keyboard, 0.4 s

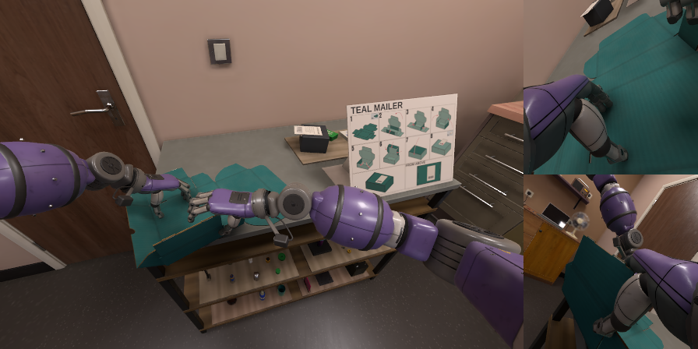R -132 393 283, -60 80 7, -79 -60 8, 66, tips 16 5 124, 21 85 125, 4 86 125, -13 86 122. L -268 456 394, -1 100 1, -66 1 -75, 72, tips 14 -3 124, 21 -90 125, 5 -89 125, -12 -92 122. Base. Head -14 40. Camera 1313, 0 64 77, 100 0 0

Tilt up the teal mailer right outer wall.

R> a9 r3 w11 l3 x16 thumb 0 2 0 L> x1
